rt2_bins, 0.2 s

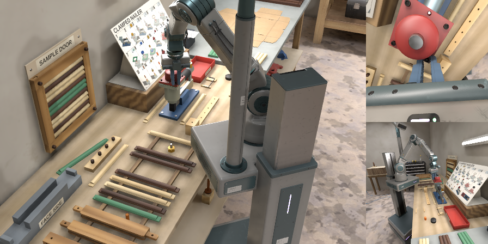R 442 190 191, 0 0 -100, -16 -99 0, 13. Base. Camera -1114 654 1179, 77 -24 -59, -31 -95 -1

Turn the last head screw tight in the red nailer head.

0 128 127 128 128 128 212 225 128 128 128
